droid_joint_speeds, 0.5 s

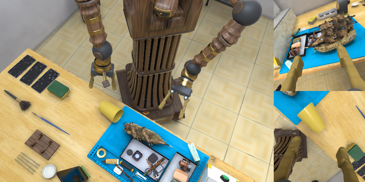R joints 146 17 -8 131 107 15 69, 357 -342 176, 9 -12 -99, -25 -96 9, 85. L joints 104 -6 29 101 166 -50 -33, 517 -76 125, 67 -60 -44, -69 -72 -8, 80. Torso joints 412. Camera 884 -325 1036, -47 12 -87, 22 98 2

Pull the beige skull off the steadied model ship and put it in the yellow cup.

[-0.24, 0.06, 0.28, -0.21, -0.04, 0.31, -0.55, 0.15, 0.00, 0.00, 0.00, 0.00, 0.00, 0.00, 0.00, 0.20, 0.000]
